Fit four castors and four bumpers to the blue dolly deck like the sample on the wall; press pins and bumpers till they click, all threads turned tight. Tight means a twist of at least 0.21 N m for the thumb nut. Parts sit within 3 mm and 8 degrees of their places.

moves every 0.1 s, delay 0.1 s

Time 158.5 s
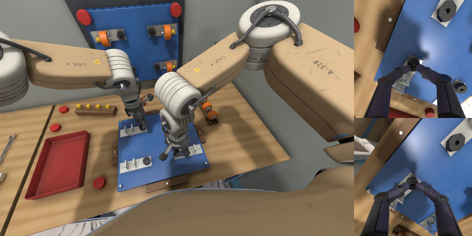C555 R498623296499600500417499556012t500484646i500513646e541529317 L459623328499600500571501430011t500515646i500487646e432525288

R501497499500475499500t500505498 L500496498500475500500
R500497498500453499500t500497501 L500498498500453500500t500501501
R500498498500441500500t500495502i500502500 L500499498500441500500i500503498
R500499498500439500500t500495502i500499499e499490498 L500498498500439500500i500507497
R501499498500439500500i500498498 L500498498500439500500i500507497
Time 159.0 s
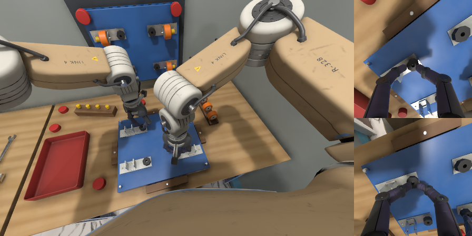C555 R499622295500600500400500502012t500488645i500517649e540526316 L459622327500600499598500479019t500514646i500479650e430527287

R500499498500438500500i500497498 L500499498500439500500
R500499499500440500500e496490496 L500499498500440500500
R500500499500439499500 L500500498500439500500e500504500
R500499499500439500500 L500500498500439501500e503499501
R500499499500440500500 L500499499500440501500e503501501
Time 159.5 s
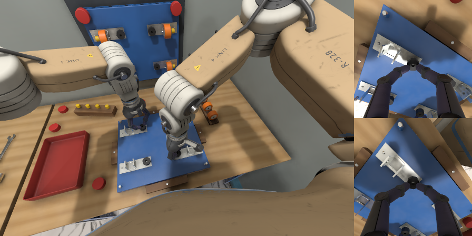C555 R499621295500600500456500410012t500486646i500514647e538520313 L459621326501600499560500580012t500515646i500486647e427532287

R501499499500439500500 L501499498500439500500e501503500
R501499500500440500500 L500498498500440500500e501501500
R500499499500440500500 L500499499500440500500e503499500
R500499499500439500500 L500500499500438500500
R500499499500440500500 L500499498500440500500e500502501
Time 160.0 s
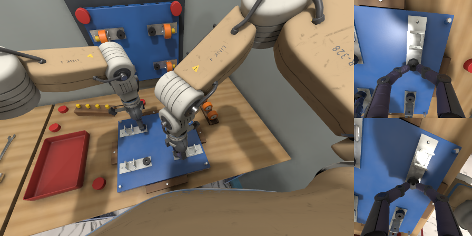C555 R499622295500600500562500421012t500486646i500514647e536515311 L459622326501600500454500589012t500515646i500486647e428532288

R500499499500440500500 L500499498500440500500e501499501
R501499499500439500500 L500499499500440500500e502500501
R500499499500440500500e500499500 L500499498500440500500e503501500
R500500499500440500500 L500499498500440500500e502500500
R500499499500438500500e503504503 L500499499500438500500e504502501
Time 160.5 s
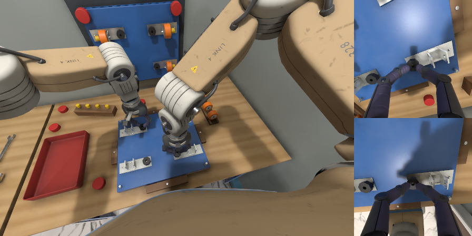C555 R499621295500600500598500521012t500486646i500514647e534511308 L459621327500600500400500499012t500515646i500486647e427532288

R501499498500439500500 L500499498500439500500e502503500
R501499499500440500500e502502502 L500499498500440500500e503501500
R501499499500439500500 L500499499500439500500e504499500
R500499499500439500500 L500499499500438500500
R500499499500439500500 L501499498500439500500
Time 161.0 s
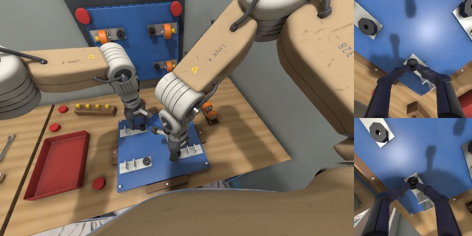C555 R499622295500600500524500597012t500486646i500514647e534511309 L459622327500600500458500409012t500515646i500486647e428532288

R500499499500443500500 L500499498500443500500e501510500
R500499499500465500500 L499499499500465500500
R501499499500487500500 L500499498
L500499498500498500500
hold
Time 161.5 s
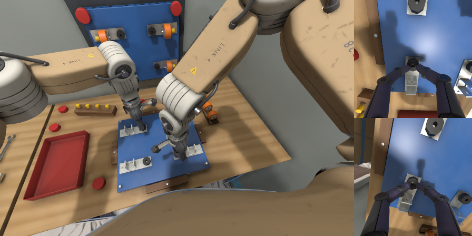C555 R499622295500600500449500586012t500486646i500514647e532508306 L459622327500600500534500406012t500515646i500486647e428535288

R500499499
R500503499 L500503498
R500508499500504500500 L501507498501504500500
R500507499500525500500 L501507498500525500500
R500507499500548500500 L501506498499548500500
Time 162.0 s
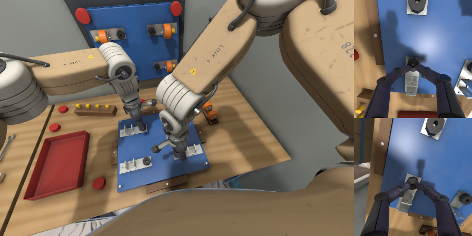C555 R499622296500600500451500587012t500486645i500514646e532509307 L459623327500600501532501405012t500515646i500486646e427536288

R500507499500559500500i500500501 L501506498499559500500
R500507499500561500500 L501506498500561500500e503490500
R500507499500562501500 L501506497500562500500
R500507499500562501500t500499501 L500506497499562501500i500499502
R500507499500561500500t500499502 L500506497499562501500t500499500
